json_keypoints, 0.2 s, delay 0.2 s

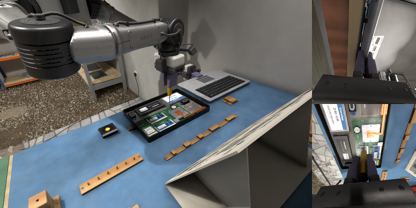R 546 -137 147, 0 0 -100, 83 -55 0, 16. L 639 231 12, 75 -66 0, 0 0 100, 5. Base. Camera 659 -672 406, -26 80 -54, 96 26 -7
{"right": {"points": [546.0, -137.0, 266.9, 530.6, -126.7, 147.0, 560.7, -146.6, 146.8]}, "left": {"points": [548.8, 310.0, 12.6, 639.2, 231.0, 24.6, 639.2, 231.1, 0.0]}, "base": [0.0, 0.0, 0.000]}

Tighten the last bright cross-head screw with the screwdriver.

{"right": {"points": [543.3, -135.1, 266.9, 534.1, -139.4, 146.9, 552.6, -131.7, 146.9]}, "left": {"points": [548.8, 310.0, 12.3, 639.2, 231.0, 22.4, 639.2, 231.1, 2.4]}, "base": [-0.1, 0.1, 0.000]}
